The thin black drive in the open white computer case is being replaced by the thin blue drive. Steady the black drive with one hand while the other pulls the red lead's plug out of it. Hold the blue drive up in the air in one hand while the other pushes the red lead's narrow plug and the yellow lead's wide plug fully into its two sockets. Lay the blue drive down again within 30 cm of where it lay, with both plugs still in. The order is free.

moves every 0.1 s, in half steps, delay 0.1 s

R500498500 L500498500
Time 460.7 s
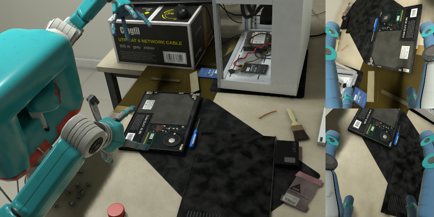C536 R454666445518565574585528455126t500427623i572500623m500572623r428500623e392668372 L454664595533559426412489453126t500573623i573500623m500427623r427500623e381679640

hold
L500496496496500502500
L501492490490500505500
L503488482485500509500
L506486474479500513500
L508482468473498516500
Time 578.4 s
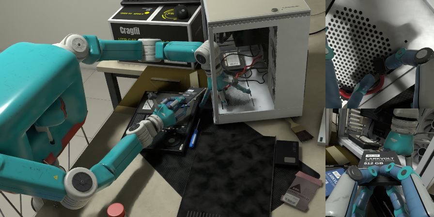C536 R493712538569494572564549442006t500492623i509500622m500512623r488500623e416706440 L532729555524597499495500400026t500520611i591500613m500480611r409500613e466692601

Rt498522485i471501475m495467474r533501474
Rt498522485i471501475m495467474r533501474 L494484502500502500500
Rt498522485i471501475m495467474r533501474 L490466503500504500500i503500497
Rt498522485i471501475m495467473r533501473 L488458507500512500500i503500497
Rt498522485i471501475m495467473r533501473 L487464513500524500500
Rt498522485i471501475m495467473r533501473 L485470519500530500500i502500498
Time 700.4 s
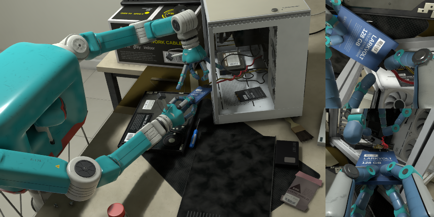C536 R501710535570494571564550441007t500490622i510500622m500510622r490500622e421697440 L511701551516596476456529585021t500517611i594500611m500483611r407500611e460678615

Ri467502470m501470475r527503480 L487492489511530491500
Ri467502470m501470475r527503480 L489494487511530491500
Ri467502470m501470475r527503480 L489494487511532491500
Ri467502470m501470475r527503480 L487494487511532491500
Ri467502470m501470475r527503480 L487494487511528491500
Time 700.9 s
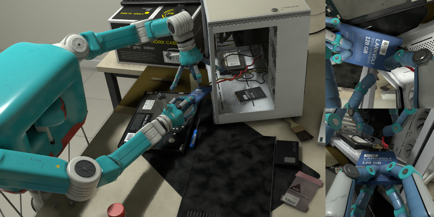C536 R501710535570494571564550441007t500490622i510500622m500510622r490500622e421697440 L509700548518596480483523596021t500517611i594500611m500483611r407500611e462677614

Ri467502470m501470475r527503480 L489494487510524493500
Ri467502470m501470475r527503480 L489494487510520495500e508480495
Ri467502470m501470475r527503480 L489494489508514496500e504476502
Ri467502470m501470475r527503480 L492496496504508498500e502488500
Ri467502470m501470475r527503480 Le500496502
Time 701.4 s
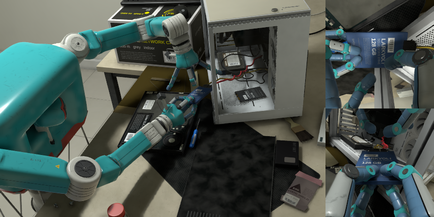C536 R501710535570494571564550441007t500490622i510500622m500510622r490500622e421697440 L506699545520597485502515599021t500517611i594500611m500483611r407500612e464673612

Ri467502470m501470475r527503480
Ri467502470m501470475r527503480
Ri467502470m501470475r527503480 Lt500502502i501500499m500498502r499500499
Ri467502470m501470475r527503480 Lt500512509i496500503m500488509r503500503
Ri467502470m501470475r527503480 Lt500529514i488500508m500468515r511500507
Rt500518488i467502469m501470475r527503480 Lt500545511i483500510m500455511r517500509
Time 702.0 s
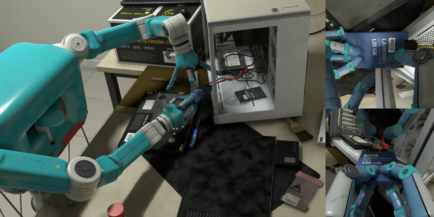C536 R501710535570494571564550441007t500490622i510500622m500510622r490500622e421697440 L506699545520597485503515599027t500520614i592500612m500480614r408500613e464673612

Ri467502469m501470475r527503480 Lt500540504i485500507m500458504r516500508
Ri467502470m501470475r527503480 Lt500527499m500471498
Ri467502470m501470475r527503480 Lt500514497i497500500m500485497
Ri467502470m501470475r527503480
Ri467502470m501470475r527503480 Lr501500501
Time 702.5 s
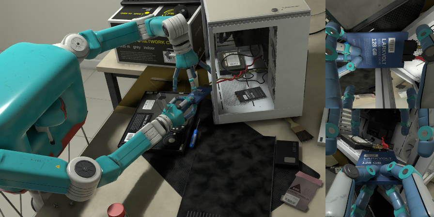C536 R501710535570494571564550441007t500490622i510500622m500510622r490500622e421697440 L506699545520597485503515599126t500570624i572500623m500430624r426500622e464673613

Ri467502470m501470475r527503480 L500502500t500495500i495500500m500504500r507500501
Ri467502470m501470475r527503480 L502512498500498498500r506500501
Ri467502470m501470475r527503480 L502522494i495500500m500505500r505500500
Ri467502470m501470475r527503480 L502528494500498498500t500495501i492500502m500507502r507500502
Ri467502470m501470475r527503480 L502528494500498498500t500499500i499500500m500501500r500500499
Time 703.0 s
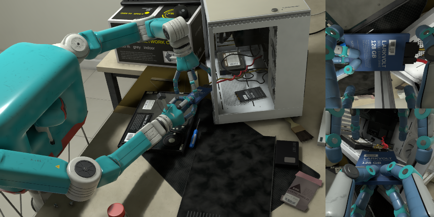C536 R501710535570494571564550441007t500490622i510500622m500510622r490500622e421697440 L507703544521597485502515599120t500567623i567500623m500433624r433500624e464675612

Ri467502470m501470475r527503480 L502524496500498498500t500495501i491500502m500508502r509500502
Ri467502470m501470475r527503480 L502518496500498498500t500502499i502500499m500498499r498500499
Ri467502469m501470475r527503480 L502514498i503500499
Ri467502469m501470475r527503480 L500510498
Ri467502469m501470475r527503480
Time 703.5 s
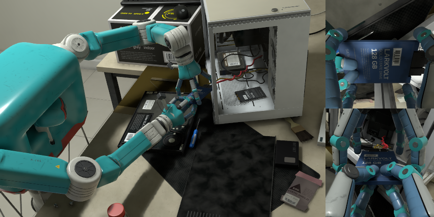C536 R501710535570494571564550441007t500490622i510500622m500510622r490500622e421697440 L508709543522596486500514599116t500566623i564500624m500436624r436500624e463678612

Ri467502469m501470475r527503480
Ri467502469m501470475r527503480
Ri467502469m501470475r527503480
Ri467502469m501470475r527503480 Lt500493500i495500500m500504500r504500500
Ri467502469m501470475r527503480
Ri467502469m501470475r527503480 Lr504500500
Ri467502469m501470475r527503480 Li496500499m500503499r504500499
Ri467502469m501470475r527503480 Lt500499500i496500499m500503499r504500499
Ri467502469m501470475r527503480 Lt500498500i495500500m500504500r504500500
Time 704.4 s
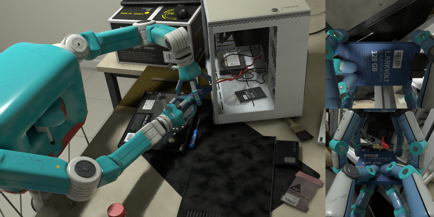C536 R501710535570494571564550441007t500490622i510500622m500510622r490500622e421697440 L508710543522596486500514599108t500560623i560500623m500439623r440500623e463678612

Ri467502469m501470475r527503480 Lt500497500i500500501m500505500r505500500
Ri467502469m501470475r527503480 Lt500497500m500505500r506500500
Ri467502469m501470475r527503480 Lt500500501m500505500
Ri467502469m501470475r527503480 Lt500502500m500505500r499500500
Ri467502469m501470475r527503480 Lt500499500m500501500r502500500
Ri467502469m501470475r527503480 Lt500494501i493500501m500506501r508500501
Ri467502469m501470475r527503480 Lt500490501i487500501m500511501r514500501
Ri467502469m501470475r527503480 Lt500488501i484500501m500515500r517500500
Ri467502469m501470475r527503480
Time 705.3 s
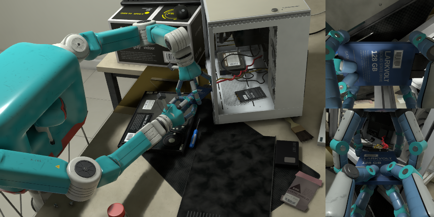C536 R501710535570494571564550441007t500490622i510500622m500510622r490500622e421697440 L508710543522596486500514599098t500557624i558500624m500447623r446500623e463678612

Ri467502469m501470475r527503480
Ri467502469m501470475r527503480
Ri467502469m501470475r527503480 Li486501501
Ri467502469m501470475r527503480
Ri467502469m501470475r527503480
Ri467502469m501470475r527503480
Ri467502469m501470475r527503480
Ri467502469m501470475r527503480
Ri467502469m501470475r527503480
Ri467502469m501470475r527503480
Ri467502469m501470475r527503480 Li486501501r515501500
Ri467502469m501470475r527503480 Li486501501r515501500
Ri467502469m501470475r527503480 Li486502501r515501500
Ri467502469m501470475r527503480 Li486502501r515501500
Ri467502469m501470475r527503480 Li486502501r515502500
Ri467502469m501470475r527503480 Li486502501r515502500
Rt500510494i479502485m501481488r516502490 Li486502501r515502500
Rt500501499i498500499m500498499r502500499 Li486502501r515502500
Rt500499500i501500500m500501500r499500500 Li486502501r515502500
Rt500498500i503500500m500503500r498500500 Li486502501r515502500
Rt500497500i503500500m500503500r497500500 Li486502501r515502500
Rt500494500i506500500m500506500r494500500 Li486502501r515502500
Rt500493500i507500500m500507500r492500500 Li486502501r515502500
Li486503501r515502500
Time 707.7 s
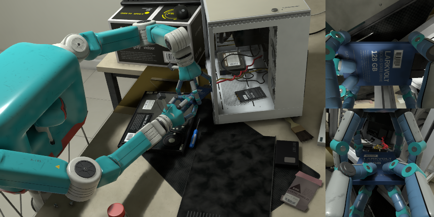C536 R501710535570494571564550441018t500484622i515500623m500516623r485500622e421697440 L508710543522596486500514599097t500557624i558500624m500447623r446500623e463678612

Rt500498501r497500501 Li486503501r515502500
Ri501500501m500501501 Lt500490500i486503501r515502500
Li486503501r515503500
Li486503501r515503500
Li486503501r515503500
Li486503501r515503500
R496498498 Li486503501r515503500
R489498491 Li486503501r515503500
